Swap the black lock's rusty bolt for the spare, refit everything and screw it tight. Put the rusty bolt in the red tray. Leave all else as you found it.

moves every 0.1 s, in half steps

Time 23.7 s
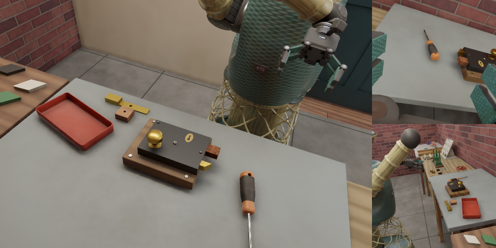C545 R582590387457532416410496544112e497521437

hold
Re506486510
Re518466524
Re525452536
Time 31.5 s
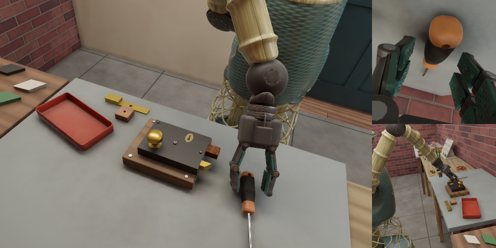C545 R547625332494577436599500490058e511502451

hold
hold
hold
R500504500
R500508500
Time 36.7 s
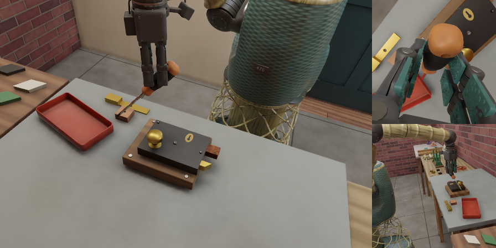C545 R491585374507600499512498401032e472503495

R415504564498560437500
R427508553490556440500
R437512543483554444500
R450512534483546451500
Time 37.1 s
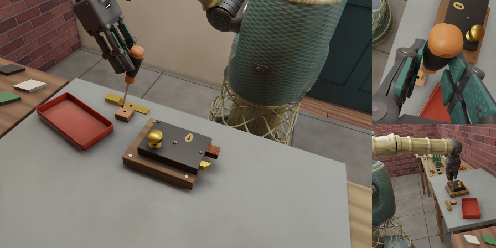C545 R472587387550584479463499407032e452519518

R469506522487532465500
R483504511492520479500e467544549
R495500503e483522522
hold
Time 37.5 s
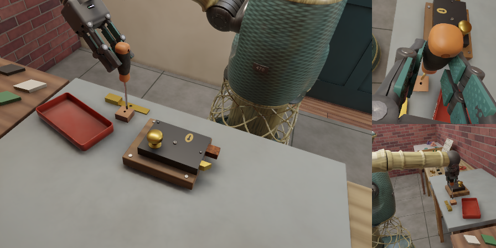C545 R467588391559572464448500415032e444529530

hold
hold
hold
R500500500
R498502501
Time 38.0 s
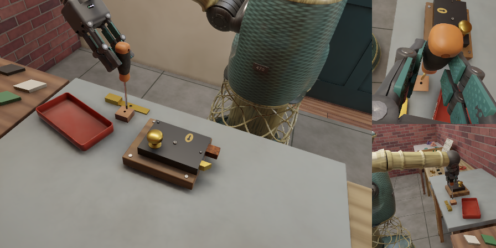C545 R467588391559572464448500415032e444528530

R494504502
R492504503
R494504502
R498506501
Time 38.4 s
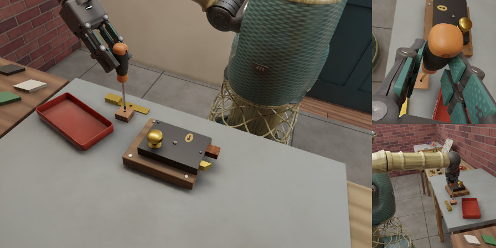C545 R466589391559572464448500414032e443529530

R500508500
R500510500
R501508502
R501508502
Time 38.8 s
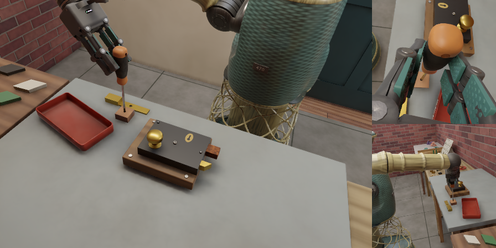C545 R465591391559572464448500414032e443530530

R500508500
R502510499
R502510499
R501510502
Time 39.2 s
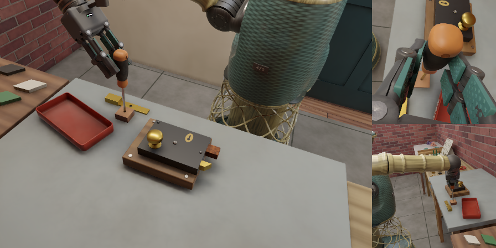C545 R465593391559572464448500414032e442530530

R501510502
R500510500
R500510500
R502510499
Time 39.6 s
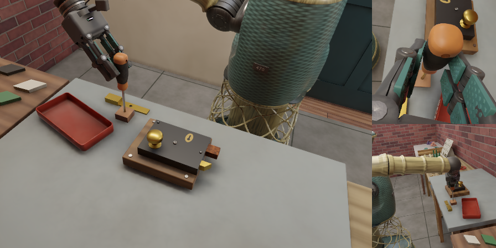C545 R465595391559572464448500414032e442531530

R502510499
R502498499
hold
hold
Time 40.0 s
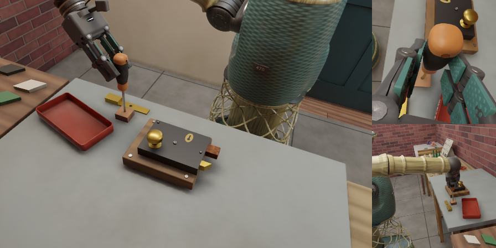C545 R465596391559572464448500414032e442531530

hold
hold
hold
R500502500
R500504500
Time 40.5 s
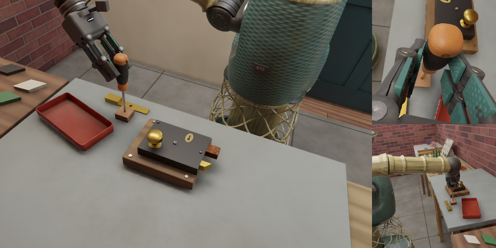C545 R465596391559572464448500414032e442531530

R500508500
R500512500
R502500499
hold
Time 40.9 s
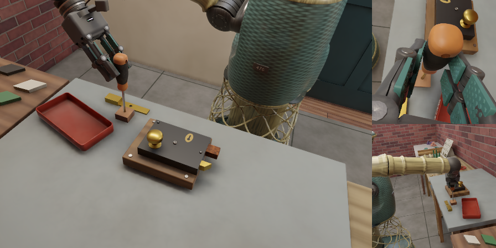C545 R465596392559572464448500414032e442531530

hold
hold
hold
hold
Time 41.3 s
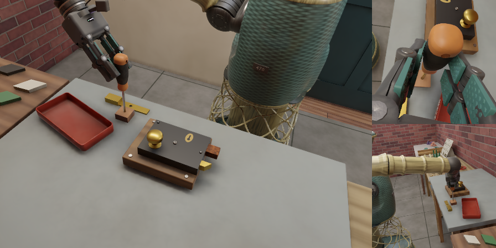C545 R465596391559572464448500414032e442531530

R502500499500500500534
hold
hold
hold
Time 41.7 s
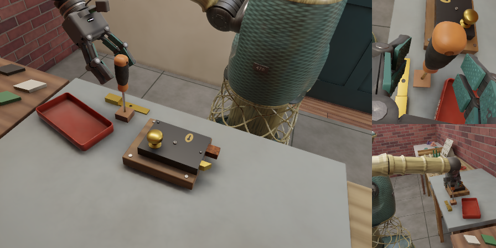C545 R465596391559572464448500414066e442531530

hold
hold
hold
R503500498508500512500
R505500497515500524500
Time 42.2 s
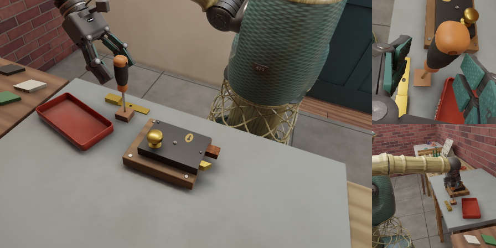C545 R465596391557575466448500414066e444528529

R512498492523498535500
R513498491529498541500e585404432
R512498490531498544500e597404422
R509500492532498546500e606410416
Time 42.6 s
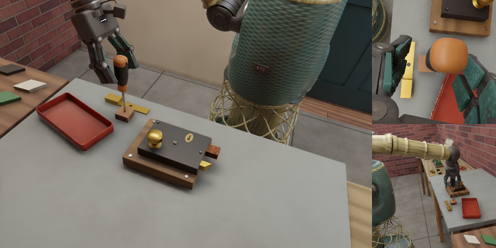C545 R467596390534592482449502414066e460510515

R511500491532498546500e613418414
R511498491529500546500e615430413
R509498492526500540500e603446423
R507498496521498529500e578466441
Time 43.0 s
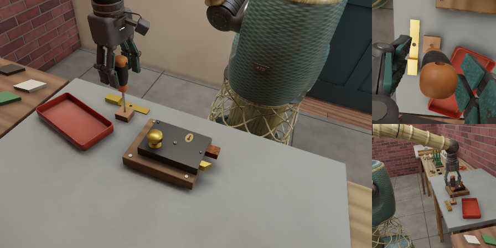C545 R469596388503600503448504414066e483495498

R502500499512498516500
hold
hold
R503502498501502502460
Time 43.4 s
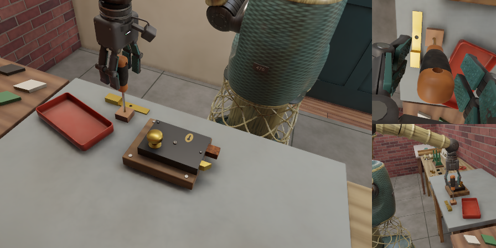C545 R469596388496600508449505414066e488493494

R505502497503502505460
R505502497503500505460
R502500499501500502460
hold
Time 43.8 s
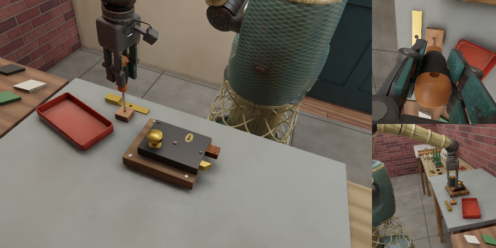C545 R469596387494599510448505415030e490492492

R502500499
hold
hold
R496496509492500495500
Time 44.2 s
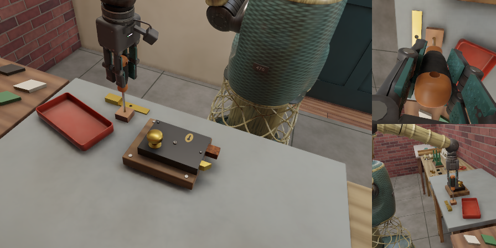C545 R470596387494599510448505415030e491492492

R492492517485500491500
R491482515
R497470507496500498500
R499458498e501496516
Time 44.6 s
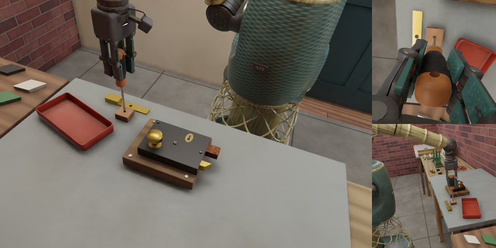C545 R468593390498600502448501415030e487493500

R498450501
R495464503
R498486501
R502498499500500500500
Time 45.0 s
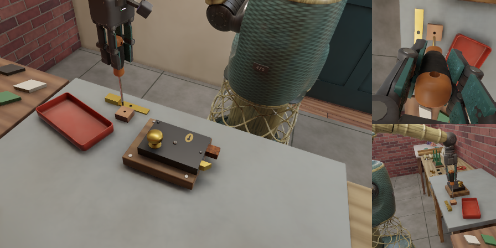C545 R467586390498600503448501415030e488492502

hold
R504498500500502500500
R529492493500518500500
R559482484499536498500
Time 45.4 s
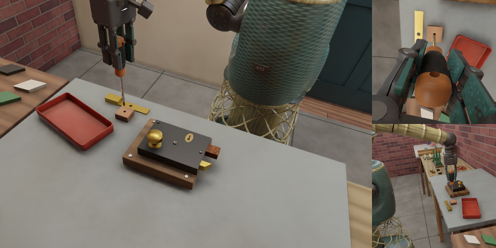C545 R469586390498600503444501417030e490491501

R588474467497550499500e579470468
R601474450497558499500e593472453
R597480433497560499500e598478435
R588484423499558498500e595488425
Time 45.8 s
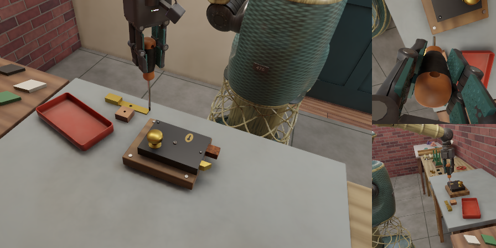C545 R489581380499600501416500446030e509485492

R579488412497560499500e591498416
R567490405497562499500e588508411
R550494411497556499500e573514418
R529496427498544501500e567516431
